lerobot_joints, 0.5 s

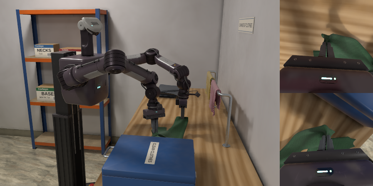R joints 113 13 -120 99 -67 12 41, 482 -60 114, 10 -10 -99, -74 -67 -1, 3. L joints 104 28 -117 73 -74 17 144, 585 205 114, 0 0 -100, 16 -99 0, 4. Torso joints 686. Base. Camera 824 -1312 674, -31 91 -26, 95 32 0
{"right_j1.pos": 113.0, "right_j2.pos": 12.8, "right_j3.pos": -120.4, "right_j4.pos": 98.6, "right_j5.pos": -67.3, "right_j6.pos": 11.8, "right_j7.pos": 40.8, "right_grip.pos": 3, "left_j1.pos": 104.0, "left_j2.pos": 28.1, "left_j3.pos": -116.7, "left_j4.pos": 72.9, "left_j5.pos": -74.0, "left_j6.pos": 17.5, "left_j7.pos": 143.5, "left_grip.pos": 3, "t1.pos": 686.5, "forward.pos": 0.0, "left.pos": 0.0, "turn_left.pos": 0.0}

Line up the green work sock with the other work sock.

{"right_j1.pos": 114.4, "right_j2.pos": 18.3, "right_j3.pos": -119.2, "right_j4.pos": 111.0, "right_j5.pos": -68.1, "right_j6.pos": 8.1, "right_j7.pos": 45.7, "right_grip.pos": 1, "left_j1.pos": 105.0, "left_j2.pos": 35.7, "left_j3.pos": -113.4, "left_j4.pos": 90.2, "left_j5.pos": -74.9, "left_j6.pos": 12.4, "left_j7.pos": 154.2, "left_grip.pos": 3, "t1.pos": 686.9, "forward.pos": 0.1, "left.pos": 0.2, "turn_left.pos": 0.0}
